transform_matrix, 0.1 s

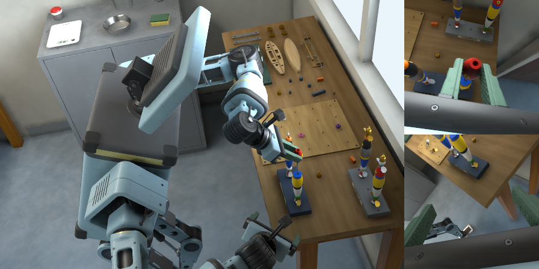R 419 -277 1070, 27 75 -60, 83 -50 -26, 110. L 498 -61 1114, 72 8 -69, 10 -100 -2, 25. Base. Camera 392 -972 2126, -12 71 -70, 99 1 -15
right matrix: 0.495 0.826 0.267 0.419 0.430 -0.501 0.751 -0.277 0.755 -0.257 -0.603 1.070; gripper: 0.110
left matrix: 0.691 0.097 0.717 0.498 0.055 -0.995 0.082 -0.061 0.721 -0.017 -0.693 1.114; gripper: 0.025
base: 0.000 0.000 0.000

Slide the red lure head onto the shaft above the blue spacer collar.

right matrix: 0.495 0.827 0.268 0.418 0.430 -0.501 0.751 -0.276 0.755 -0.257 -0.603 1.071
left matrix: 0.689 0.114 0.715 0.498 0.068 -0.993 0.093 -0.060 0.721 -0.016 -0.692 1.100; gripper: 0.021
